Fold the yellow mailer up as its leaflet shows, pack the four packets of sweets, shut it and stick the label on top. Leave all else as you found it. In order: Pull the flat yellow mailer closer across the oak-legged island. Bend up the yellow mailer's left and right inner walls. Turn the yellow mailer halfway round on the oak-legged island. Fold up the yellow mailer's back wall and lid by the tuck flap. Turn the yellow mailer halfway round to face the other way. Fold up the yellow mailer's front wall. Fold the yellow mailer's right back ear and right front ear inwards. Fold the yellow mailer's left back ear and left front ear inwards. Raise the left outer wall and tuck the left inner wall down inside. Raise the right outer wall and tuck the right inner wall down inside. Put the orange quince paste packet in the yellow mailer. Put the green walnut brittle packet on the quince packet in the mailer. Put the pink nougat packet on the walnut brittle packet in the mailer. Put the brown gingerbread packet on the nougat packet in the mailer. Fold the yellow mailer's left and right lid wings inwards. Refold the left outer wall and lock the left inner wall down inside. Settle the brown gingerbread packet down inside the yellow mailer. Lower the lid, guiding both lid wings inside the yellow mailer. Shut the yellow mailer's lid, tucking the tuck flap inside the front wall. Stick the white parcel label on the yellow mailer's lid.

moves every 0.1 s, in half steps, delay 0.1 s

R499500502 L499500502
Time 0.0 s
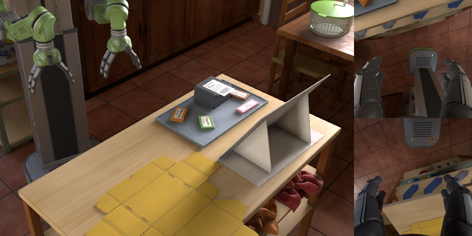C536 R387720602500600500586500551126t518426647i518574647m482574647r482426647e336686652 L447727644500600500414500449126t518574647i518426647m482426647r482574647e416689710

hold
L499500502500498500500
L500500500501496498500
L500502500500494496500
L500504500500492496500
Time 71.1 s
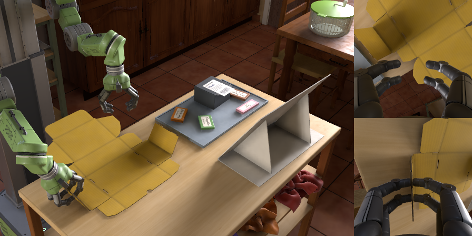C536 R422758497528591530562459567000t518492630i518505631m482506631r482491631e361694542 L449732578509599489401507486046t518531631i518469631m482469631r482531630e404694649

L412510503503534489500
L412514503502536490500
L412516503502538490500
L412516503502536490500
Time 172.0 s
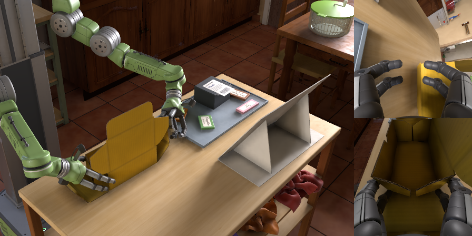C536 R437760523555565553570500428126t518427646i518576646m482561649r482442649e359697549 L501754569499551414454424455040t518528631i518472631m482472630r482528630e432697647

Ri500498501r500495499
Rt500503501r500495499
Rm500502499r500496499 L497498500
Rt500502501i500498501 L489500488
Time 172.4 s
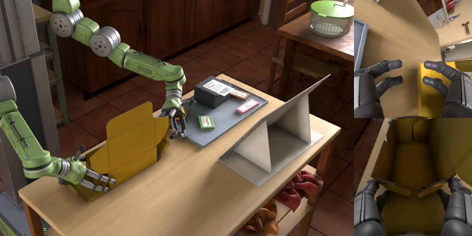C536 R437760523555565553570500428126t518426646i518577645m482565648r482437648e359697549 L501754569499551414454424455040t518528631i518472631m482472630r482528630e432697647

Rr500498499 L479498475500502500500
L474488472
L475478477
Rm500501500r500499500 L475476477r500500501
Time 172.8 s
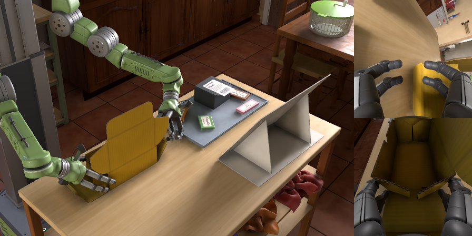C536 R437761523555565553570500428126t518426646i518577645m482566647r482435647e359697549 L497752564499551414454424455040t518528631i518472631m482472630r482528630e429697646

L472478474
L470482474
Ri500498501 L467488474501500499500
L467494471502500496500
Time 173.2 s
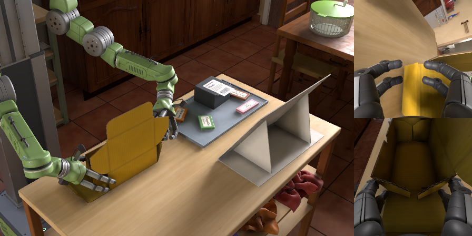C536 R437761523555565553570500428126t518426646i518577645m482567647r482434647e359697549 L491749558499552414453424455039t518527631i518472631m482472630r482528631e425696645

L467498471502500496500r500501500
L468500472504500496500
Ri500498501 L468500472506500495500
L476502481507500490500
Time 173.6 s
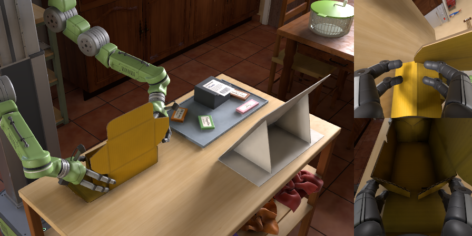C536 R437761523555565553570500428126t518426646i518578645m482567647r482434647e359697549 L485749552501554416451427453040t518528631i518472631m482472630r482528630e420696645

L486504491513500485500r500500501
L494504497516500482500
L494504497516500482500r500499501
L494504497516500482500
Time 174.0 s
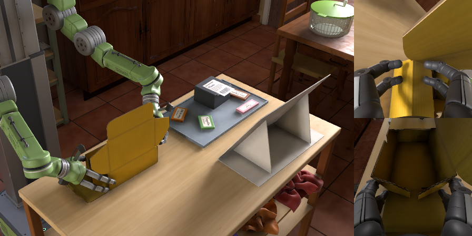C536 R437761523555565553570500428126t518426646i518578645m482567647r482434647e359697549 L483750551507562422443439445040t518528631i518472631m482472630r482529631e417695645

L494504497516500482500t500499500i500501500m500501501
L496506498516500482500t500498499i500504499m500503500r500496499
L497508500517500484500t500496498i500506498m500506498r500494497
L497506500517500484500m500505498
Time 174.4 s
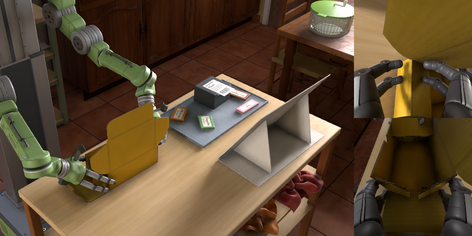C536 R437761523555565553570500428126t518426646i518578645m482567647r482434647e359697549 L483752550517571431435456438033t518525630i518476629m482474630r482526630e415694644

L496506498516500482500t500497499i500504499m500505498r500494498
L496508498516500482500m500504499
L497510500516500482500
L497512500516500482500t500497500i500503499m500505499r500495499
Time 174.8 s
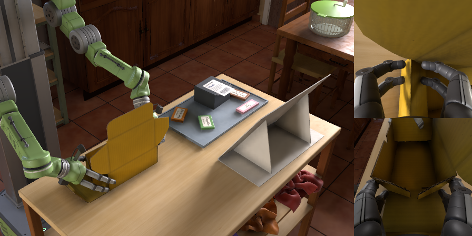C536 R437760523555565553570500428126t518426646i518578645m482567647r482434647e359697549 L482754550526576440430472434028t518523629i518479629m482477629r482523629e413694643

L497512500516500482500t500496500i500504499m500506499r500494499
L499514501516500485500t500496499i500505498m500506498r500493498
L499518501515500486500t500497499i500504499m500506499r500495499
L497520500512500486500i500503500
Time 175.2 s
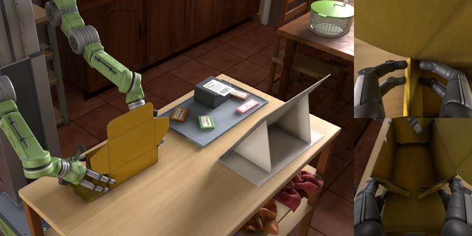C536 R437761523555565553570500428126t518426646i518578645m482567647r482434647e359697549 L483756550534578448428486432019t518519628i518483627m482481628r482518628e413694642

L496522501510500488500t500501502i500496503m500497503r500503503
L497526503509500492500i500500502m500500502r500500502
L499526501507500493500t500499501i500504500m500504500r500496500
L503520503506500492500t500496498i500508497m500508496r500490496
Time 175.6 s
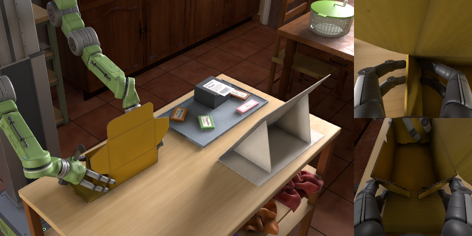C536 R437761523555565553570500428126t518426646i518578645m482567647r482434647e359697549 L483760550540579453427496432022t518519630i518481630m482480630r482522630e412695640

L501522504507500493500i500509496m500509496r500488495
L500522506t500493496i500514494m500513494r500483493
L500518508501500499500t500491495i500518491m500516492r500480490
L500516508i500517491m500515492
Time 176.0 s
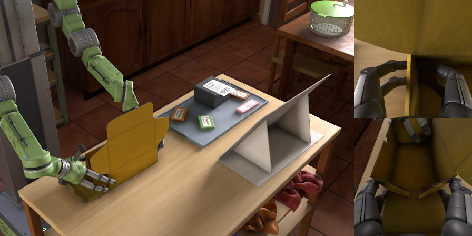C536 R437761523555565553570500428126t518426646i518579645m482567647r482434647e359697549 L484762551543578455428500431010t518513627i518487627m482487626r482516628e412696640

L498514507i500515492m500513493
Li500513493m500512494
Lr500486492
Lm500511495
hold
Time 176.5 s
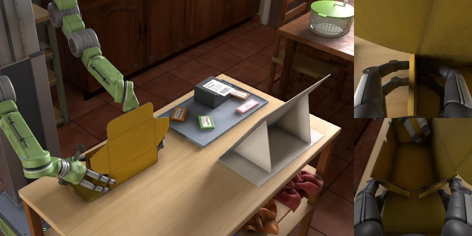C536 R437760523555565553570500428126t518426646i518579645m482567647r482434647e359697549 L484762551543578455428501431008t518512627i518488626m482488626r482514628e412696640

hold
L496516507497500497500t501496498i500511495m500509496r500488493
L496518507496500496500t501499499i500507497m500505498r500492495
L494520505493502496500t501501500i500504499m500502500r500495497
L494522505493502496500t500502500i500502499m500500501r500497498
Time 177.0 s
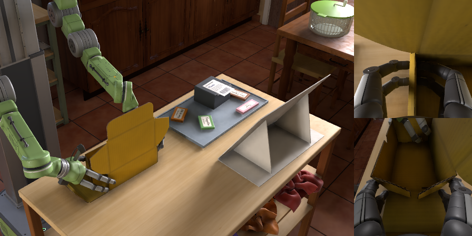C536 R437760523555565553570500428126t518426646i518579645m482567647r482434647e359697549 L484762551545576453428500431009t519513627i518488627m482488626r482513628e412697641

L496526507495502494500t500503501i500501500m500499501r500498499
L496528507493500493500i500500501m500499501r500499499
L494530508t500503501i500499500m500498501r500501500
L494532508t500497501i500504500m500503501r500496500
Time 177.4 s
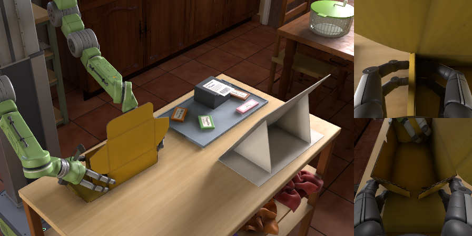C536 R437760523555565553570500428126t518426646i518579645m482567647r482434647e359697549 L484762551545576453428501431013t519516628i518487628m482486627r482514627e412697641

L495532510493502493500
L495532510i500504500m500503500r500497500
L495532510490500493500t500499501m500502500
hold
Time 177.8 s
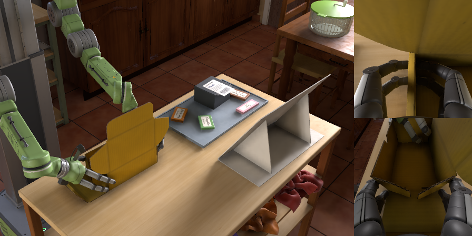C536 R437760523555565553570500428126t518426646i518578645m482567647r482434647e359697549 L484762551546576453428500431009t519512629i518487628m482487628r482513628e412697641

hold
L497534508r500498500
L497532508493502493500t500499499i500505499m500504499r500496499
L497522508497502497500t500495497i500511495m500510495r500489495
L497512506500500500500t500490494i500518490m500516490r500483490
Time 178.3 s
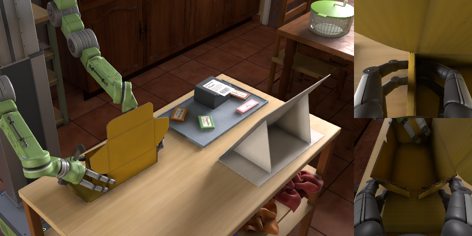C536 R437761523555565553570500428126t518425646i518578645m482567647r482434647e359697549 L484763551544577455428501431006t519510628i518489628m482489628r482510628e412697640

L498500504501500501500
L497488503501502504500t500495497i500512494m500511494r500490495
L497486503t500498499i500504498m500504498r500496498
Lt500501500i500499500m500499500r500500499
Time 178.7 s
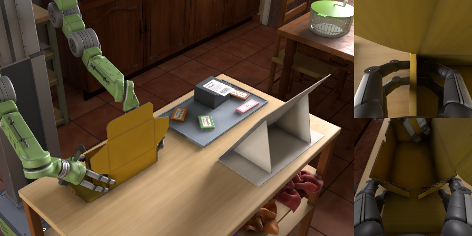C536 R437760523555565553570500428126t518425646i518578645m482567647r482434647e359697549 L484761552542579456428500431005t519510628i518489628m482489628r482510628e412696640

Lt500502500m500498499r500501499
Lt500502500i500498500m500498499r500502499
Lt500503500i500498500m500498499r500503500
Lt500506500i500494500m500495500r500506500
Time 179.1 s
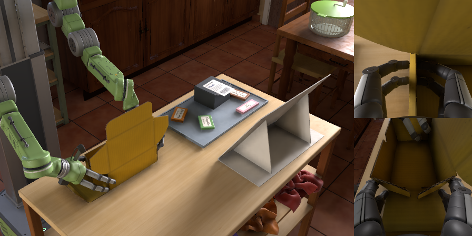C536 R437760523555565553570500428126t518425646i518578645m482567647r482434647e359697549 L484761552542579455427500431011t519513628i518486628m482486628r482513628e412696640

Lt500509502i500490501m500490501r500510501
Lt500508502i500490502m500491502r500511501
Li500495502m500495502r500509502
hold
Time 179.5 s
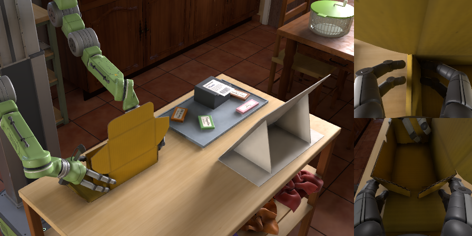C536 R437760523555565553570500428126t518426646i518578645m482567647r482434647e359697549 L484761552542579455427500431030t519522630i518477630m482477630r482526630e412696640

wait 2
Lr500499500
hold
Lr500497500
hold
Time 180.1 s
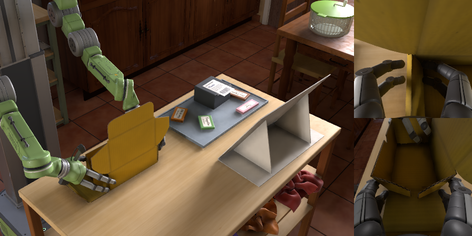C536 R437761523555565553570500428126t518426646i518578645m482567647r482434647e359697549 L484761552542579455427500431030t519523630i518477630m482477630r482527631e412696640

Lr500496500
L497504506506500503500r500496500
L494508508510500507500r500496500
L491508508511500512500
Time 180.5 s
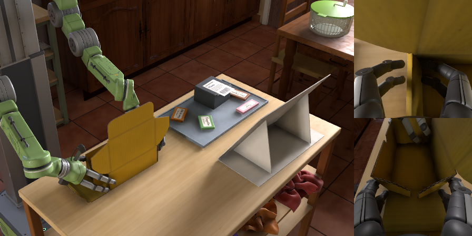C536 R437761523555565553570500428126t518426646i518578645m482567647r482434647e359697549 L483762552539582459427501431030t519523630i518477630m482477630r482523631e413695639

L491508508511500512500
L491510511511500512500r500498499
L491508511512500510500
L496504507
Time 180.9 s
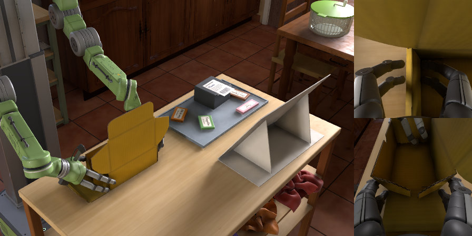C536 R437761523555565553570500428126t518426646i518578645m482567647r482434647e359697549 L481764554533588466427501431030t519522630i518477630m482477630r482522631e415693637

hold
hold
Lt500498500i500503500m500503500
Lt500496500i500505500m500505500r500499500
Lr500500501
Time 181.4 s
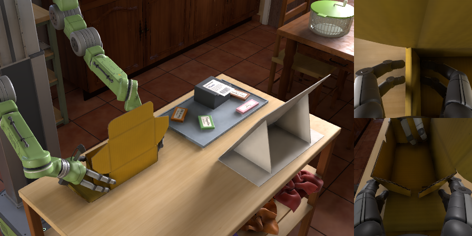C536 R437761523555565553570500428126t518426646i518578645m482567647r482434647e359697549 L481764554533588466427501431024t519520630i518480630m482480630r482522631e415693636

Lt500497500i500505500m500505500r500500501
Lt500498501i500505500m500505500r500500499
Lt500498500i500505500m500505500r500500499
Lt500497500i500505500m500505500
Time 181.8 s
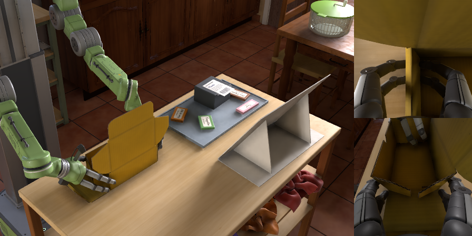C536 R437761523555565553570500428126t518426646i518578645m482567647r482434647e359697549 L481764554533588466427501431018t519518631i518484631m482485631r482523631e415693636

Lt500501500i500499500m500505500
Lt500497498i500507496m500507496r500492497
Lt500491494i500515490m500514490r500484492
Lt500486491i500521486m500519486r500478488
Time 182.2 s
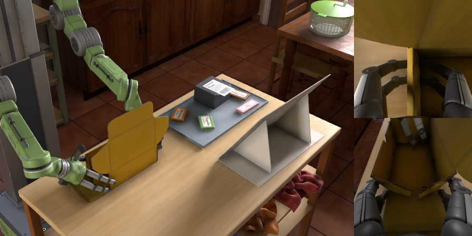C536 R437761523554565553570500428126t518425646i518578645m482567647r482434647e359697549 L482765555533588467427501431006t519513628i518491627m482492627r482514627e415693636

L497498500t500490494i500517490m500516490r500485492
Lt499489496i500517492m500516492r500487495
Lt499489495
Lm500516490
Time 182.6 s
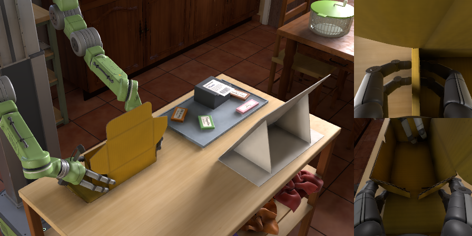C536 R437761523555564554570500428126t518425646i518578645m482567647r482434647e359697549 L481765555533588467428501431005t518512629i518491629m482492629r482513628e415693636

Lt500491493i500515490m500515490r500488493
L497500500497500500500t500493495i500512493m500512493r500492496
L497502500494500497500t500495496i500509494m500509494r500494497
L497504500495502494500t500496497i500508496m500508495r500496498
L497508500495502494500t501497498i500506497m500506497r500498499
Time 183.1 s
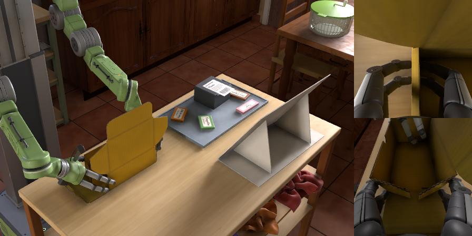C536 R437761523555564553570500428126t518425646i518578645m482567647r482434647e359697549 L482765554534587465428500431005t518512629i518492629m482492628r482513628e414694637

L497510500i500505497m500505498
L497512500497500497500t500497498m500504499r500499501
L497514500497500497500i500504498
L496516501497500497500t500498498m500503499r500500501
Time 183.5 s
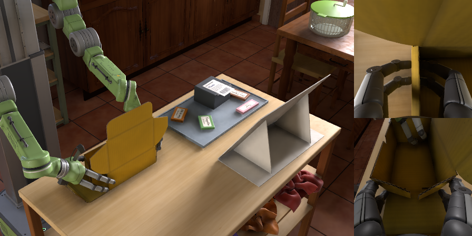C536 R437760523555564553570500428126t518426646i518579645m482567647r482434647e359697549 L482765554536585462427500431005t519512629i518491629m482492628r482514628e414695638

L496518501497500497500
L496520501497500497500i500503498
Lt500498499m500503500
Li500504498m500504499r500498498
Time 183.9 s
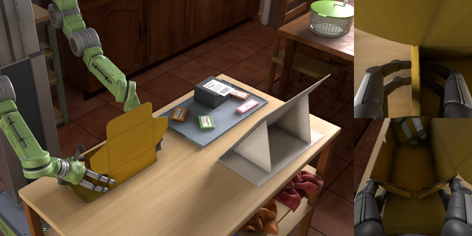C536 R437760523555564553570500428126t518426646i518579645m482567647r482434647e359697549 L482765554536585461427500432006t519513629i518491628m482492628r482514629e414695638

L497520503
Lr500498499
L497518503t500497498i500506497m500506497r500496498
L496510501t500493496i500512493m500512493r500490494
L496500501t500489494i500517489m500517489r500485491
L496490501499500499500r500485491
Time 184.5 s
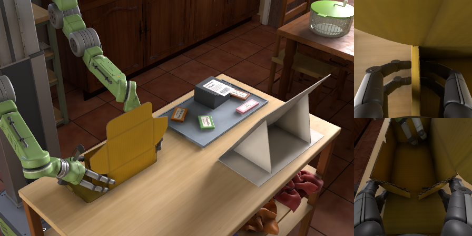C536 R437761523555564553570500428126t518425646i518579645m482567647r482434647e359697549 L482765554536585462427500432005t519512628i518491628m482492628r482513628e414695638

L496482501t500492496i500514492m500513492r500489494
L497482500t500498498i500505497m500505497r500496497
L496492501499500499500t500501500i500499500m500500499r500501500
Lt500502500m500499500r500502500
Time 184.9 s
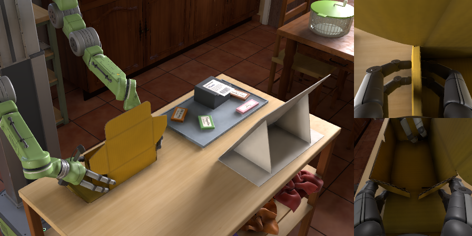C536 R437760523555564553570500429126t518425646i518578645m482567647r482434647e359697549 L482763554536585462427500431005t519512629i518491629m482491629r482513628e413694639

L497498500i500498500m500498500r500502500
Lt500503499i500498499m500498499r500503499
Lt500506500i500493500m500493500r500506500
Lt500507501i500490501m500489501r500509501
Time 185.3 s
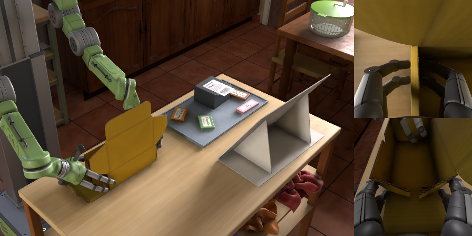C536 R437761523555565553570500429126t518425646i518578645m482567647r482434647e359697549 L482763554536585462427500432012t519515629i518488629m482488629r482517629e413694639

Li500489501m500489501r500509501
Li500495501m500494501r500508501
Lm500499501r500505501
hold
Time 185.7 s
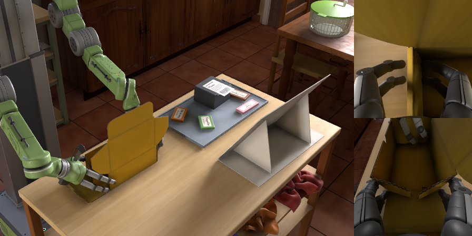C536 R437761523555565553570500428126t518426646i518579645m482567647r482434647e359697549 L481763554536585462427500431028t519522630i518478630m482478630r482528630e413694639

Lm500501500r500500501
Lt499499500r500501500
Lt499496499i500504499m500504498r500496499
Lt500495499i500506498m500506498r500493498
Lt500497499i500503499m500504499r500495499
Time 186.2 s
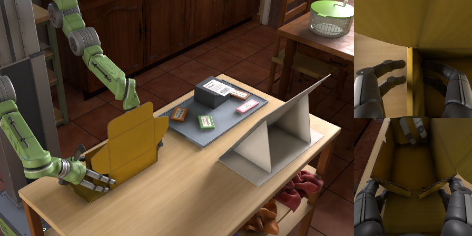C536 R437761523555565553570500428126t518426646i518579645m482567647r482434647e359697549 L481763554536585462427500431025t518520630i518480630m482480630r482528630e413694639

R499498501 Lm500501500
hold
Lt500499500
L501498501
Lm500501500
L500498503i500500501
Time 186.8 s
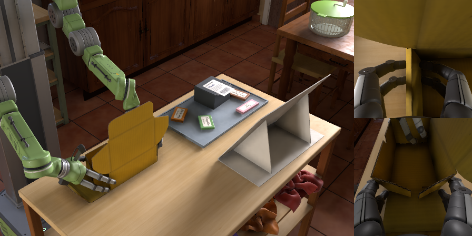C536 R437761523555565553570500428126t518427647i518578645m482567647r482434647e359697549 L482763554536585462427500431020t518518630i518482629m482483629r482524630e413694639

Lt500499500m500500501r500500501
Li500499501m500499501
L501498499r500501501
L504498496m500499500r500501500
L504500496t500498500i500502499m500502499r500497499
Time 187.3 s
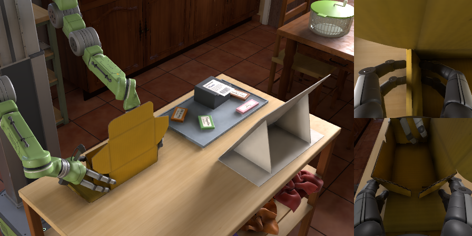C536 R437761523555565553570500428126t518427647i518579645m482567647r482434647e359697549 L482763554536585462427500431021t518518630i518481630m482482630r482525631e414694638

Lt500496498i500506497m500506497r500493497
Lt500493497i500510495m500510495r500489495
L500498503i500508497m500507497r500492497
Lt500495498i500507497m500507497r500494498
